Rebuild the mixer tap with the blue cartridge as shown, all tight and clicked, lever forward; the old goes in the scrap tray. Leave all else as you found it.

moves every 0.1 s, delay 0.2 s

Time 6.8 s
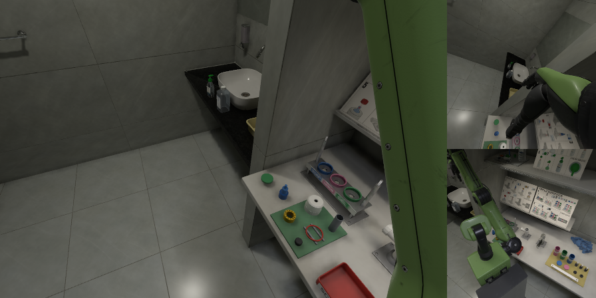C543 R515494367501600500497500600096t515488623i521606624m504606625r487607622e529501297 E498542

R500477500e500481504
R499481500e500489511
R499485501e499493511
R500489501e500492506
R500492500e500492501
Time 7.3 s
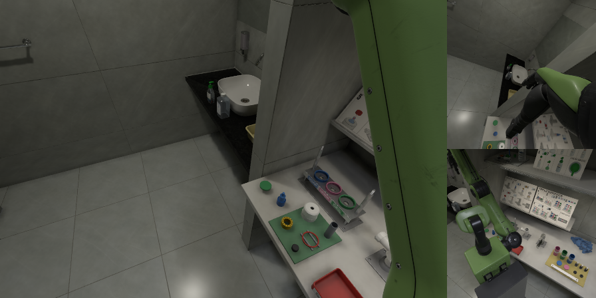C543 R515495368500600500497500600096t515488623i521606624m504606625r487607622e529503299 E498542

R500495499e500495500
hold
R500499499
hold
hold
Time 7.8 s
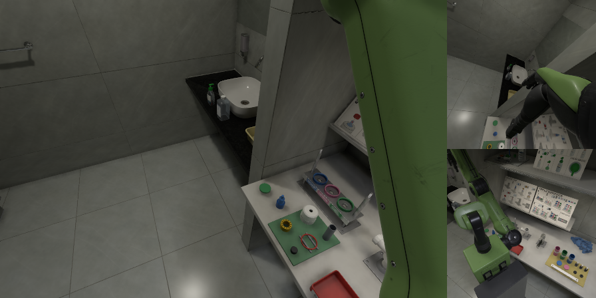C543 R515495368500600500497500600096t515488623i521606624m504606625r487607622e529504301 E498542

E494503
E474512
E445526
E421537
E417539
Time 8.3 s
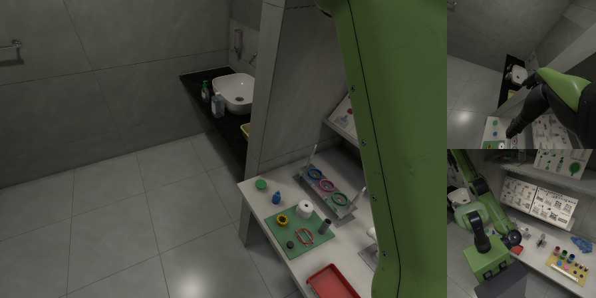C544 R508495368500600500491500600096t515488623i521606624m504606625r487607622e525503302 E495544

E437529
hold
hold
hold
hold
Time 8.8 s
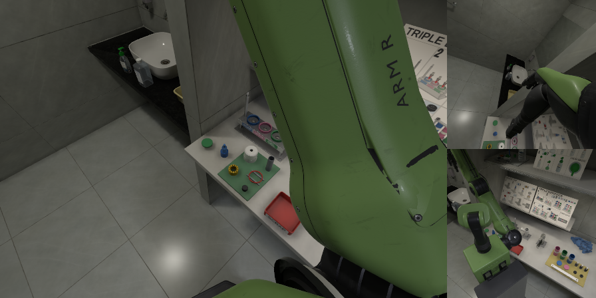C553 R463492365500600500459500591096t515488623i521606624m504606625r487607622e501500308 E476553

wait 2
R500503504
R500506509502499501500
R501512518503498502500
R503518526505498503500
R506527533507498503500
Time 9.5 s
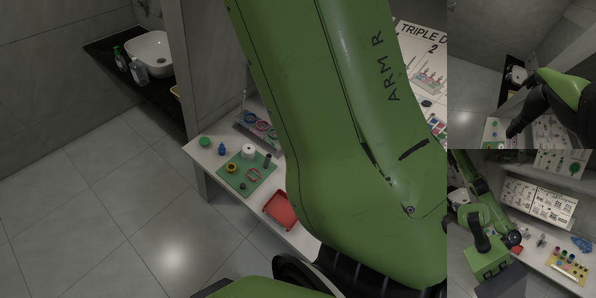C553 R462493366499600501458499591096t515488623i521606624m504606625r487607622e500502310 E475553

R510535537509498503500
R516542536510499503500
R521546531510501502500
R527550524511502501500
R532553517512503500500
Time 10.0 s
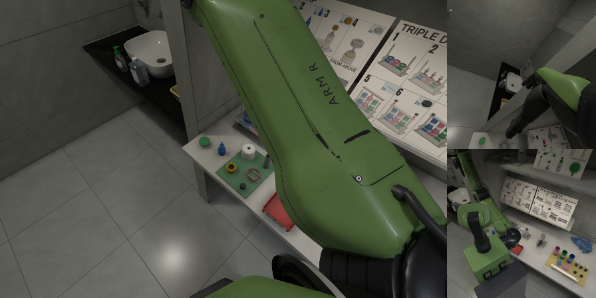C553 R467510385493598517456482588096t515488623i521606624m504606625r487607622e500534329 E475553

R536554509511504499500
R539555502510505497500
R539554495509505496500
R539553489508505495500
R538552484506506494500
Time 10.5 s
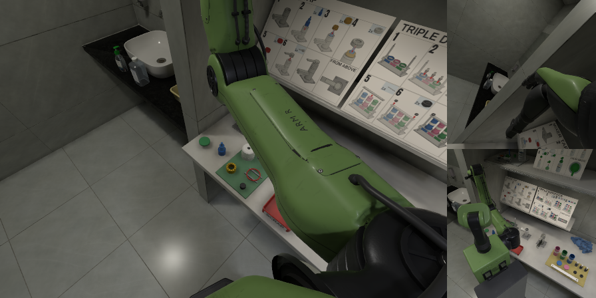C553 R483535391495594535460467585096t515488623i521606624m504606625r487607622e507566334 E475553

R538553481504506493500
R536553480503506493500
R535553479501505492500
R533553478499505492500
R532553478498505492500
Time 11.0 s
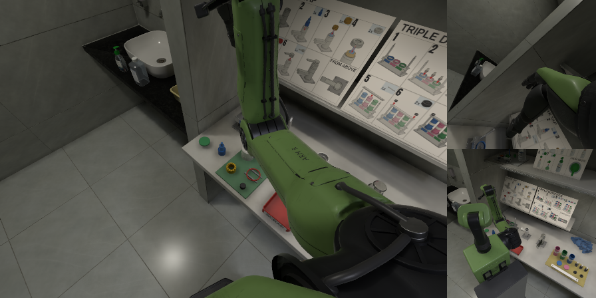C553 R504566382510589545465461585096t515488623i521606624m504606625r487607622e528604325 E475553

R531555479496505492500
R531555480494505492500
R530555482492506492500
R530556483491506492500
R530556483490505492500
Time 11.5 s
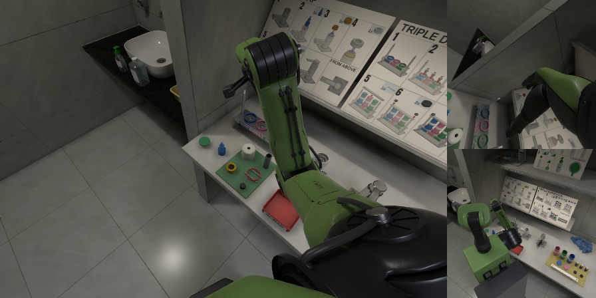C553 R520592372526588540468469589096t515488623i521606624m504606625r487607622e546619312 E475553

R531555482490505491500
R530550482490505492500
R529545483491505493500
R522534487493504495500
R514522491495502496500
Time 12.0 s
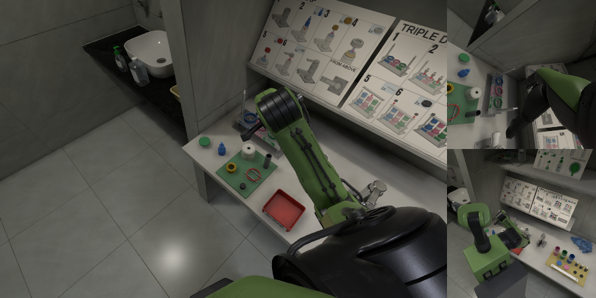C553 R537621362542588521473489596096t515488623i521606624m504606625r487607622e567626293 E475553

R508513494497501498500
R506510495498501498500
R505506497
hold
R500500500
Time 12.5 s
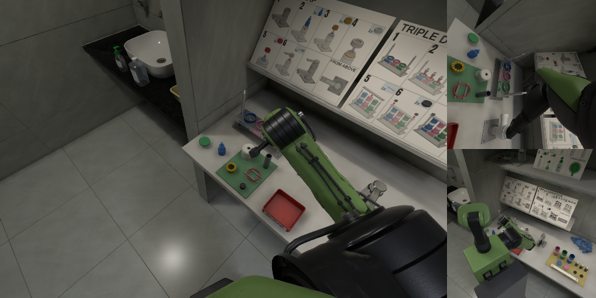C553 R545632357548587512477499597096t515488623i521606624m504606625r487607622e575626285 E475553

R499500500499500500500
hold
hold
hold
hold
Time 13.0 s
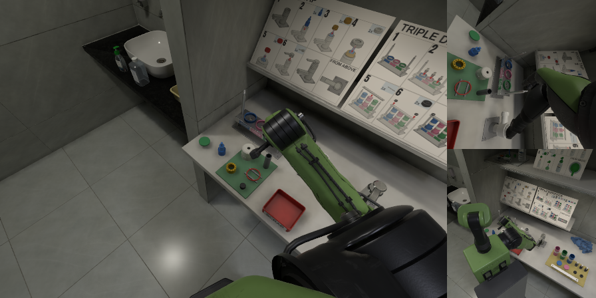C553 R545633356549587511478500597096t515488623i521606624m504606625r487607622e576626285 E475553

Ri501500500r500489501
Ri502500500m501500500r500458494
Ri502500500m502500500r502437467
Rm502500500r503450448
Rr502478458
Rr501496479
Rr500499493
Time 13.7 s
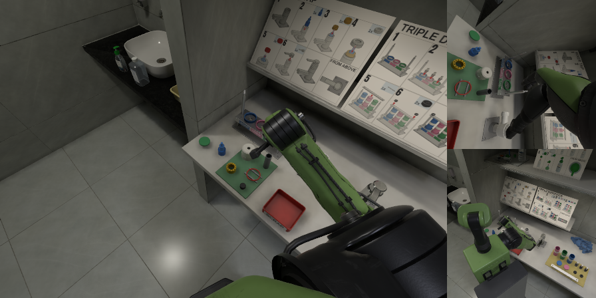C553 R545633356549587511478500597096t515488623i523606624m506606625r489543591e576626285 E475553

Rr500500495
B504500501
Rr500501498 B515500502
B531500502
B545500503
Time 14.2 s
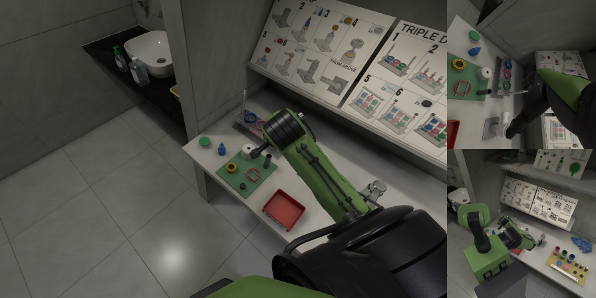C553 R545633357549587511477500597096t515488623i523606624m506606625r490540567e575626286 E475553

B555500504
B560500505
B560500505
B557500505
B549500504
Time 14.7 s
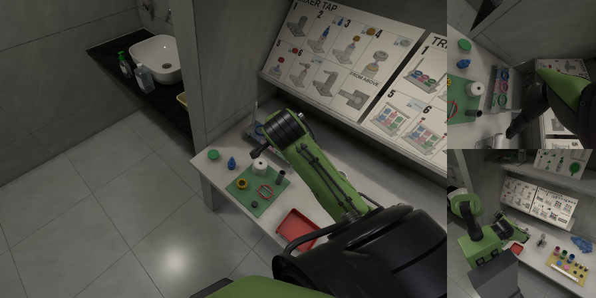C553 R545633356549587511477500597096t515488623i523606624m506606625r490540566e576626284 E475553

B537500504
B522500502
B509500499
B501500491
B498500480
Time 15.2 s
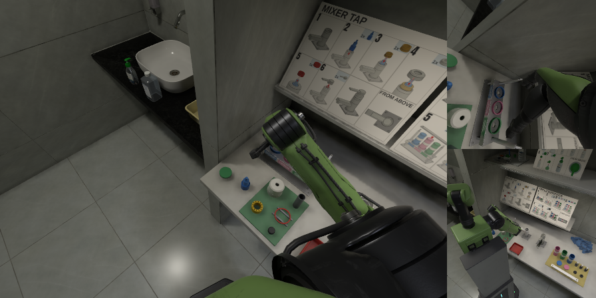C554 R546633356549586511478501597096t515488623i523606624m506606625r490540566e576625283 E475553

B498500467
R500501501 B499500456
R501501501500501500500 B499500446
B499500438
R501499498 B499500430
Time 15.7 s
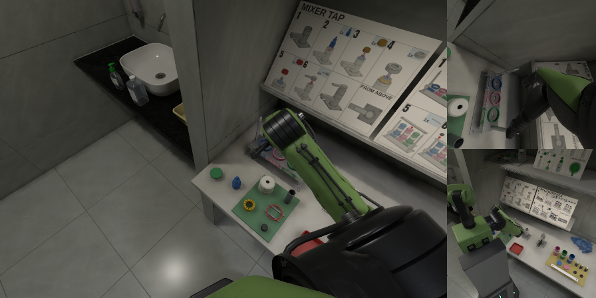C553 R545633356549586511478500597096t515488623i523606624m506606625r490540566e576626285 E475553

B499500425
B498500421
B498500420
B498500419
B498500421
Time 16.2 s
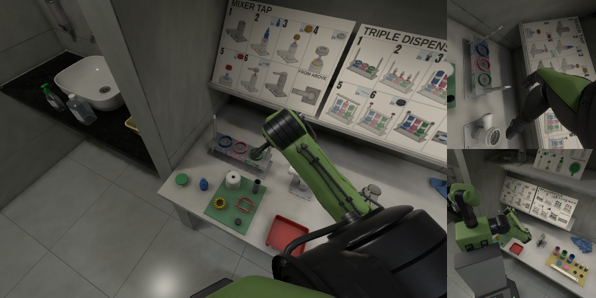C553 R546633356549587511478500598096t515488623i523606624m506606625r490540566e576625285 E475553

B499500424
B499500429
B499500435
B498500444
B499500454
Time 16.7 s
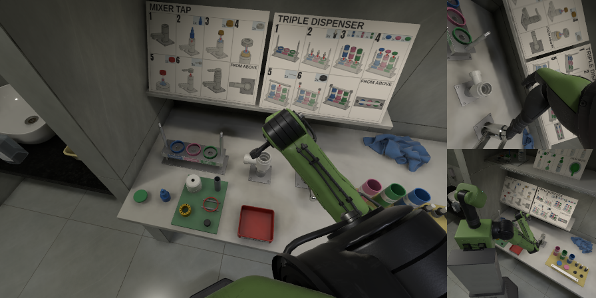C553 R545633356549587511478500598096t515488623i523606624m506606625r490540566e577625283 E475553

B499500465
R499500501 B500500477
B500500489
R498500501500499500500
hold
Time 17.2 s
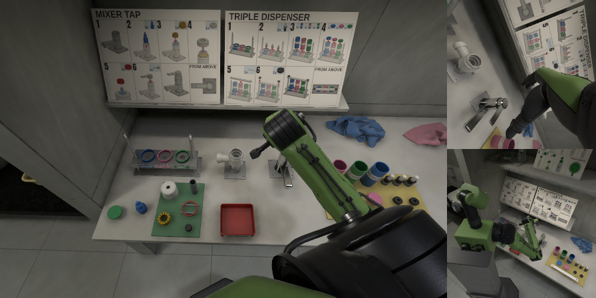C553 R545633356549587511478500598096t515488623i523606624m506606625r490540566e576625285 E475553

hold
hold
R503503503500506503500t500505501i500491501m500494500
R506507506501513507500t500512501i500485501m500488500
R510512511501520511500t500512501i501486500m500488500
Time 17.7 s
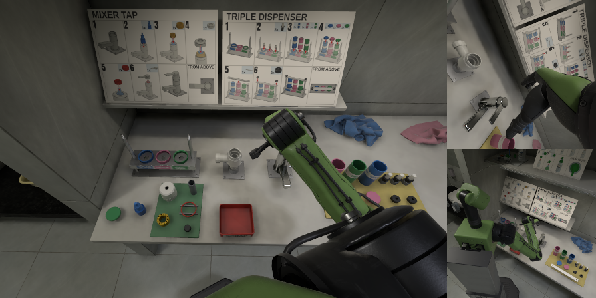C553 R545633356549587511478500597096t515488623i523606624m506606625r490540566e576626285 E475553

R512516514502525513500t500513500i501489500m500488500
R513519515503528514500t500512500i500495500m500488500
R514521515504529514500t500506500i500495500m500495500
R514521515506529514500t500505500m500495500
R514521515507528514500t500504500i500497500m500498500
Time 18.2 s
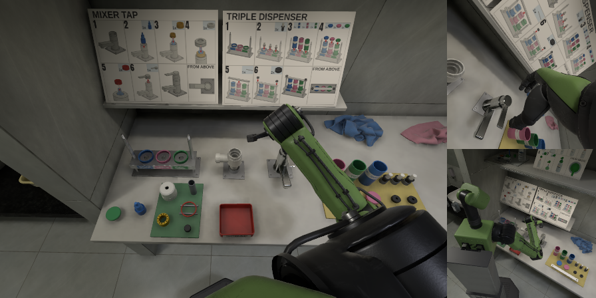C553 R550640361533594498515497599067t515505624i524587625m506589625r490540566e576624287 E475553

R515521514508528513500t500514499i499494500m500493499r500500497
R515521513508528513500t500504500i500497500m500498500r500500499
R514519512508528512500t500497500i500501500r500500501
R512516510508527511500m500502500
R509511507506522509500r500500501
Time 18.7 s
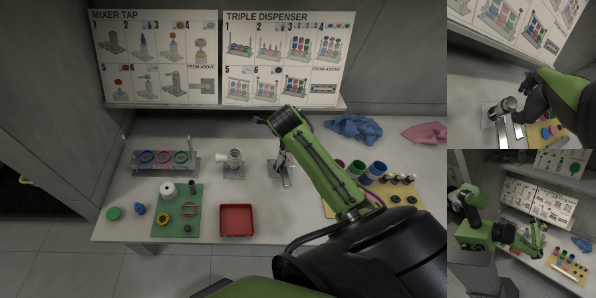C553 R556652369507600500563496578049t515517624i523580625m506581625r490540564e575624289 E475553

R506507504504516506500
R503503501502508503500
hold
hold
hold
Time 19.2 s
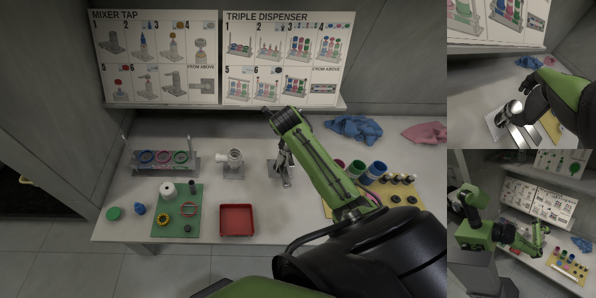C553 R560658373495599509586500551058t515511624i524583625m506583625r490540566e574624290 E475553

R500507500500498500500
R501514500500496500500
R501518499500495500500
R500517499500494500500
R500515499500495500500
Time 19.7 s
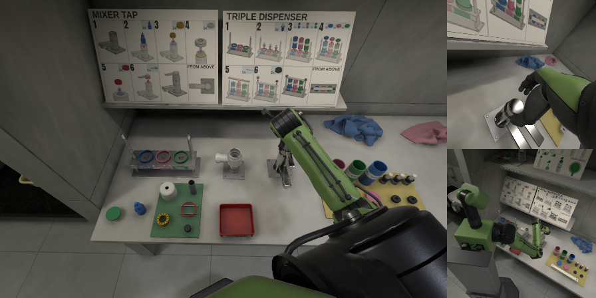C553 R560661373494599509584500554058t515510624i524583625m506583625r490540566e575625288 E475553

R500511499500496500500
R500507500
hold
hold
Rt500505500i500496500m500496500
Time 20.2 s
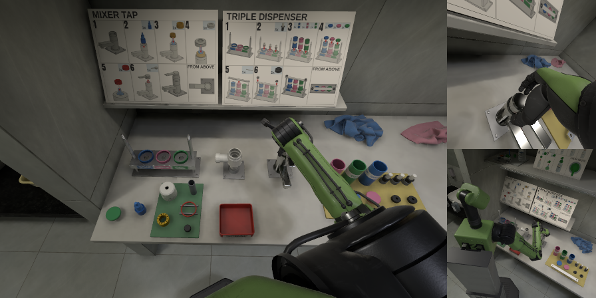C553 R560667372494600508580500560058t515510624i524583625m506583625r490540566e575626286 E475553

Rt500513500i500488500m500488500
Ri500488500
Rt500510500i500489500m500489500
Rt501509498i500497499m500497499r500500499
Rt502527492i499489497m500491496r500500497
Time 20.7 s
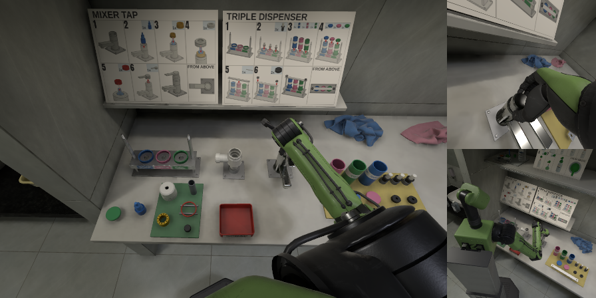C553 R560667372494599508580500560037t515520625i524572625m506572625r490540566e575626286 E475553

Rt505543482i498480493m500483492
R500499500t505544480i497479493m499482492r500500497
R500498500t506546479i497475492m499479492r500500497
R500492501501502500500t505544480i497476492
R500485501501505500500t505540483i497477493m500481493r500500497
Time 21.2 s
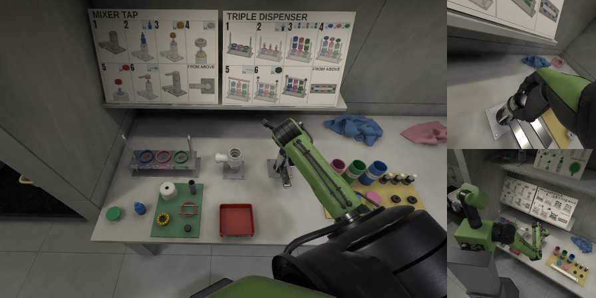C553 R560667372494599508580500560033t515523624i524572625m506570624r490540563e575626286 E475553

R500480500500506500500t504536486i497481495m500484494
R499482499500506500500t504530490i497484496m500487496r500501497
R499488500500504500500t503521494i499488497m500491497r500501497
Rt502517496i499490498m501493498
Rt502518496i499489498m501492498r500501498
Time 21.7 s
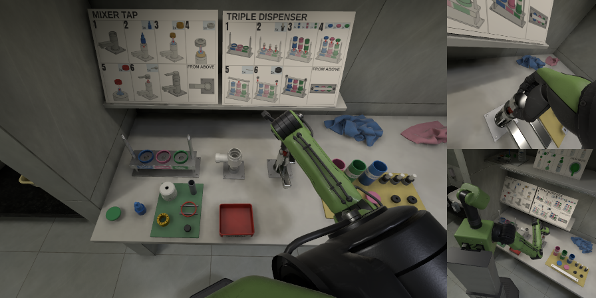C553 R560660372494599509585500553033t515523624i524572625m505570625r490541558e575625288 E475553

Rt502522494i498488497m500491497
R498499499500499500500t502526492i498486496m499489496r500501499
R495499496500494499500t503529491i498484496m499487495
R489500491501487498500t503532490i498483496m500486495r500501500
R479503483502480499500t504533488i497482495m500485495
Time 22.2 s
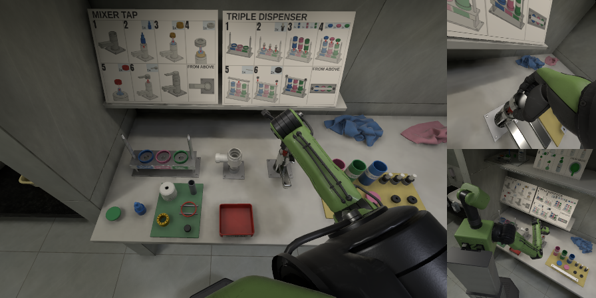C553 R559660372494599509584500554034t515522624i524571625m506570625r490543556e575624289 E475553

R468508476503475500500
R462518471501474503500t504532489i497483495m500486495
R461528470500478505500t503530490
R466540473498482506500t503529491i498483496m500487496
R474549477498485506500t503527491i499484496m500488496
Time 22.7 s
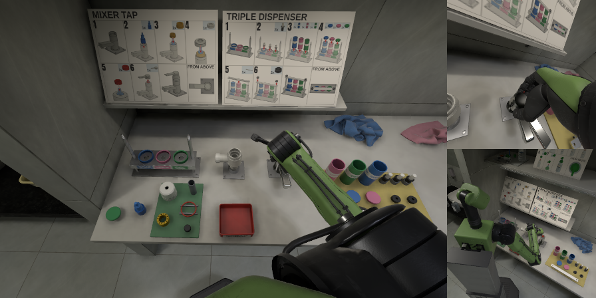C553 R544667360489599509555499584033t515523624i523572625m506570625r490543556e576629273 E475553

R483554484499487504500t503526492i499485496m500489496
R490553490500487503500t502524493i498486497
R496543495502489501500t502523493m500490496
R499530499503491500500t502523494
R500519500502494500500t502522494i498487497m500490497
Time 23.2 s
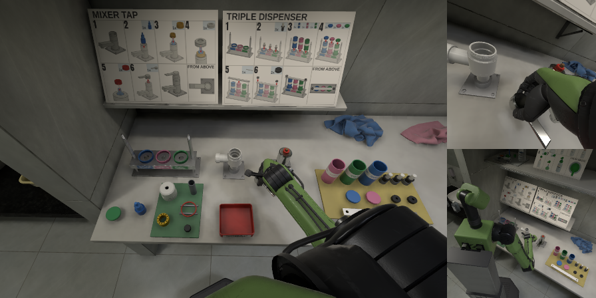C553 R535690353482598504535502594033t515523624i524572625m506571625r490543556e571634262 E475553

R499515500t502517496i499490498m500492498
R500508500t501506499i500497500m500497500
Rt500499500i500501500m500501500
R501501500500500500500t500498500i500502500m500502500
R500501500t500498500i500503500m500504500
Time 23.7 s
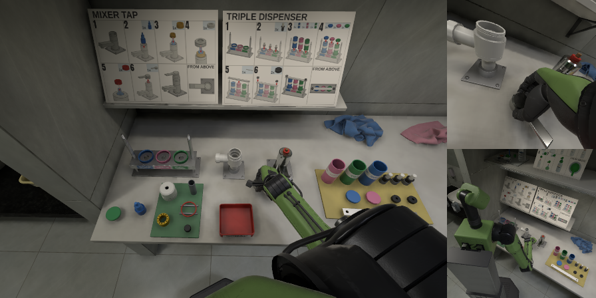C553 R535698353482598505528500596035t516521624i524572626m506571625r490543556e569635261 E475553

Rt500497500i500504500m500504500
Rt500489500i500510500m500511500r500498504
Rt500491500i500508500m500509500r500497506
Rr500497507
Rr500499506
